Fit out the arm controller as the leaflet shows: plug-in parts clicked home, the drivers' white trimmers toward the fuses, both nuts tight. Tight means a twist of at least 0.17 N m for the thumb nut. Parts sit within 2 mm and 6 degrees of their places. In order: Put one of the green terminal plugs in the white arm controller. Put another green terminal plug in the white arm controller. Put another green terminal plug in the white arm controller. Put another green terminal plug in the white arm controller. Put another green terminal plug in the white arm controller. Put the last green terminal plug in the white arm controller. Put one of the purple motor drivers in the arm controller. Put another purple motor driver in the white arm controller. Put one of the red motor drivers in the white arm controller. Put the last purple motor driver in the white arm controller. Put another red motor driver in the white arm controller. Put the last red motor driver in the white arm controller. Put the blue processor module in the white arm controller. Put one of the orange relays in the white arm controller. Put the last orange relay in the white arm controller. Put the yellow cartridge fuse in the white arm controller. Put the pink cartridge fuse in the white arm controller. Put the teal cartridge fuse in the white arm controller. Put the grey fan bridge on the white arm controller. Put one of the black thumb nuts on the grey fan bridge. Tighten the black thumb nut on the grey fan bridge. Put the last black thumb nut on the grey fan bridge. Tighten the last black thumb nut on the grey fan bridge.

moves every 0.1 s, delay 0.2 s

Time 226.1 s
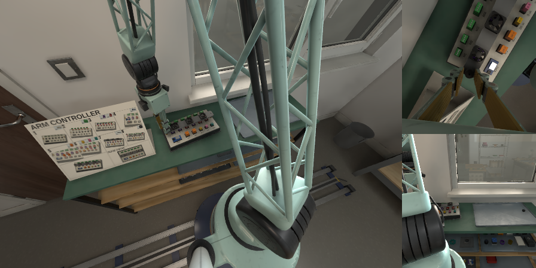C556 R449644358500600500581500441031e491457314

R500500500500459500500
R500500500500460500500
R500500500500460500500
R500500500500459500500
R500500500500459500500
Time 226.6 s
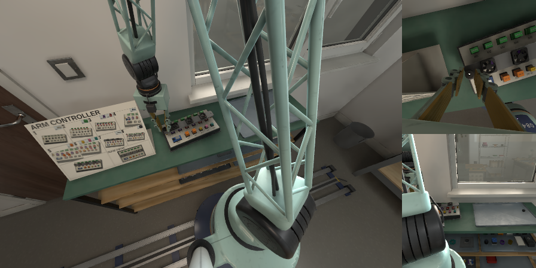C556 R449644358500600500599500514031e491457314

R500500500500460500500
R500500500500460499500
R500500500500460499500
R500500500500460500500
R501500500500459500500
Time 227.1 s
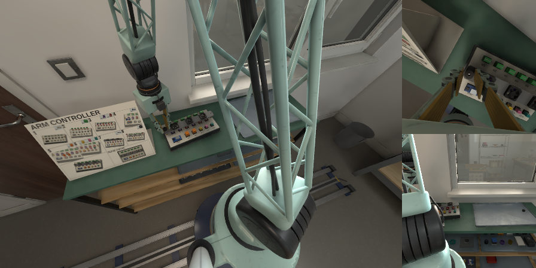C556 R449644358500600500560500580031e491457314

R500500500500459500500
R500500500500460500500
R500500500500460500500
R500500500500461500500
R500500500500461500500
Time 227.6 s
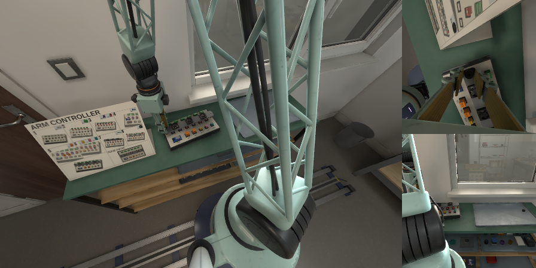C556 R450644358500600500486500599031e491457314

R500500500500461500500
R500500500500461500500
R500500500500461500500
R500500500500461500500
R500500500500461500500
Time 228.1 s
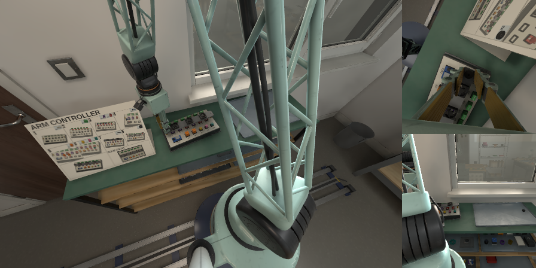C556 R450644358500600500422500562031e491457314

R500500500500461500500
R500500500500461500500
R500500500500461500500
R500500500500470500482
R500500500500486500500
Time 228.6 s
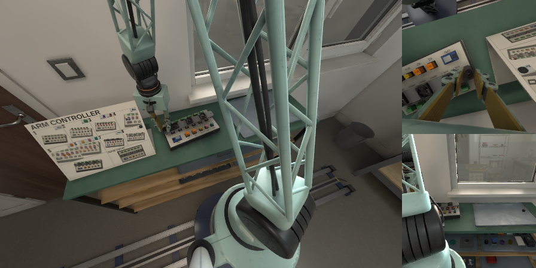C556 R449644358500600500400500492031e491457314

hold
hold
hold
hold
hold
hold
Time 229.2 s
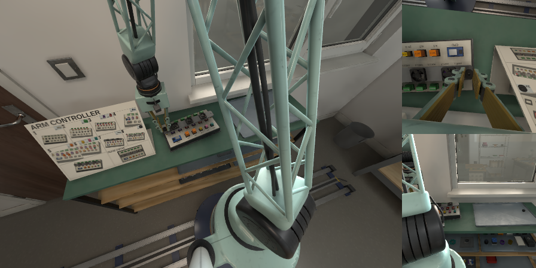C556 R450644358500600500404500472022e491457314

R499500500500517500500
R499500500500534500500
R499500500500540500500
R499500500500540500500
R499500500500540500500
R499500500500540500500
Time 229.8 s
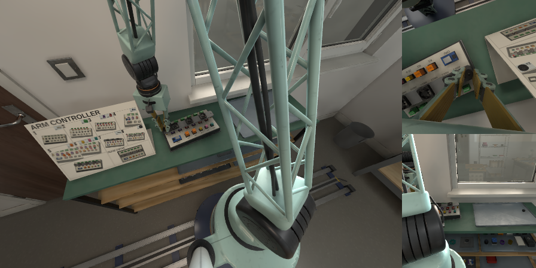C556 R450644358500600500403500526022e491457314

R499500500500540500500
R499500500500540500500
R499500500500541500500
R499499500500540500500
R499499500500540500500
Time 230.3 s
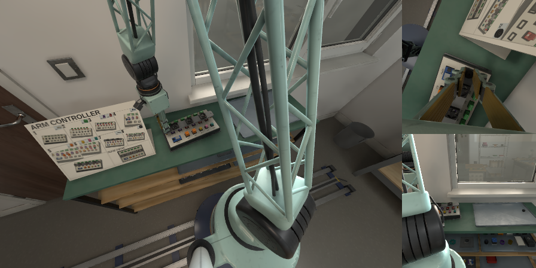C556 R450644358501600500448500585022e491458314

R499499500500540501500
R499499500500541501500
R499499500500541500500
R499499500500541500500
R499499500500541500500
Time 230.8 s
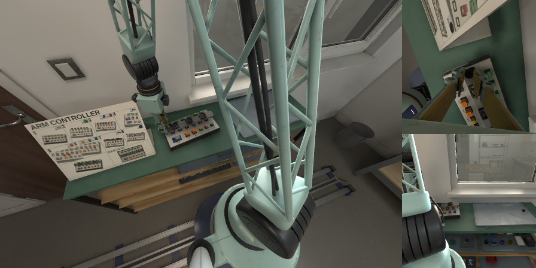C556 R450644358501600500521500598022e491458314

R499499500500542500500
R499499500500542501500
R499499500500541501500
R499499500500541500500
R499499500500541500500
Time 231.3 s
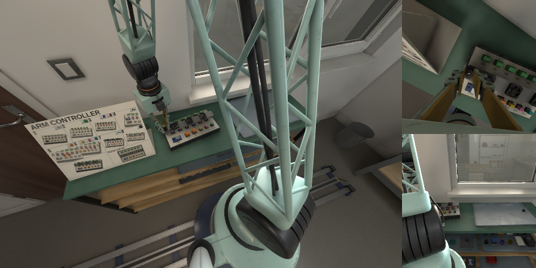C556 R450644358500600500584500554022e491458314

R499499500500541500500
R499499500500541500500
R499499500500540500500
R499499500500539500500
R499499500500539500500
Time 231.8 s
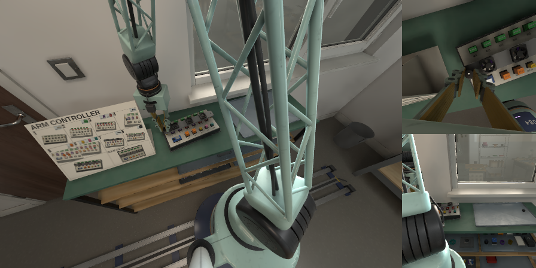C556 R450644358500600499598500479022e491458314

R499499500500539500500
R499499500500539500500
R499499500500540500500
R500499500500540500500
R499499500500539500500
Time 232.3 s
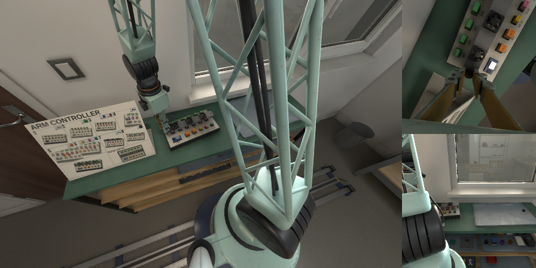C556 R450644358500600500557500418022e491458314

R499499500500539500500
R499499500500539500500
R500499500500539500500
R500499500500539500500
R500499500500536500500
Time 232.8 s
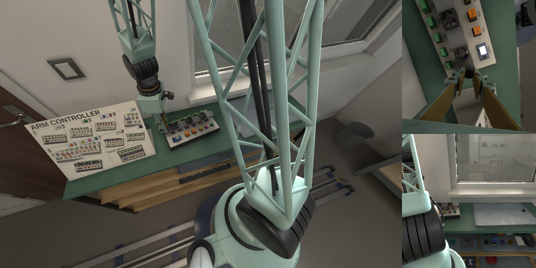C556 R450644358500600500485500401022e491458314

R499499500500522500500
hold
hold
hold
R500499500500500500510
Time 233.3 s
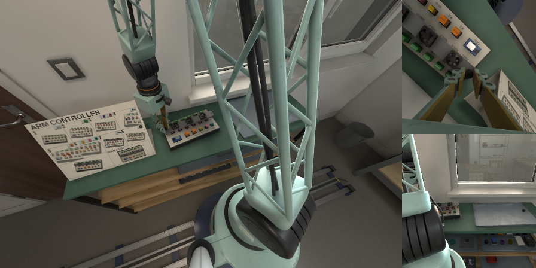C556 R450644358500600500452500412022e491458314

R500499500500500500509
hold
hold
R500500500500491500500
R500500500500475500500
R500501500500464501500
